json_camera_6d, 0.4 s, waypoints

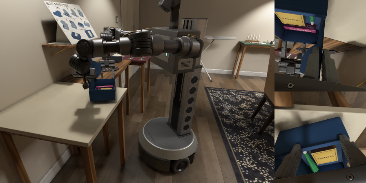R -214 -103 1155, 5 100 -2, 99 -4 9, 70. L -283 -71 924, -11 26 96, -99 -5 -10, 7. Base. Camera 1242, 1 -90 -43
{"right": {"position": [-0.214, -0.103, 1.155], "rotation": [-0.090, 0.024, 0.996, 0.995, -0.044, 0.091], "gripper": 0.070}, "left": {"position": [-0.283, -0.071, 0.924], "rotation": [-0.019, 0.965, -0.260, -0.994, -0.046, -0.099], "gripper": 0.007}, "base": [0.000, 0.000, 0.000]}

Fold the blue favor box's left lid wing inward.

{"right": {"position": [-0.214, -0.091, 1.159], "rotation": [-0.100, 0.010, 0.995, 0.994, -0.037, 0.100], "gripper": 0.070}, "left": {"position": [-0.286, -0.070, 0.924], "rotation": [0.049, 0.966, -0.255, -0.990, 0.013, -0.140], "gripper": 0.022}, "base": [0.000, 0.000, 0.000]}
